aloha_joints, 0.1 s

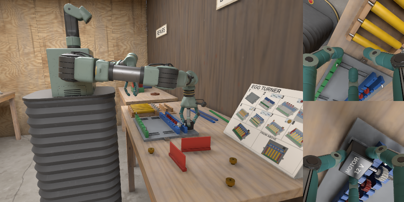R joints 83 17 -92 70 -127 99 22, 595 -93 51, 4 0 -100, -100 -1 -4, 40, tips 0 -21 147, 27 15 146, -27 16 146. L joints 76 67 -66 135 -131 128 84, 339 301 163, 0 0 -100, 47 88 0, 39, tips 0 27 146, 24 -14 147, -24 -14 146. Torso joints 410. Base. Camera 171 -1009 387, 22 95 -21, 97 -23 -2
[1.328, 1.162, -1.144, 2.360, -2.287, 2.230, 1.469, 0.27, 0.000, 0.027, 0.146, 0.024, -0.014, 0.147, -0.024, -0.014, 0.146, 1.442, 0.302, -1.604, 1.217, -2.217, 1.725, 0.386, 0.28, 0.000, -0.021, 0.147, 0.027, 0.015, 0.146, -0.027, 0.016, 0.146, 0.410, 0.000, 0.000, 0.000]

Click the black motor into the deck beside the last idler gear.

[1.329, 1.162, -1.144, 2.359, -2.288, 2.230, 1.468, 0.27, 0.000, 0.027, 0.146, 0.024, -0.013, 0.147, -0.024, -0.014, 0.146, 1.435, 0.301, -1.606, 1.213, -2.218, 1.721, 0.386, 0.18, 0.000, -0.021, 0.146, 0.021, 0.013, 0.147, -0.022, 0.012, 0.147, 0.409, 0.000, 0.000, 0.000]
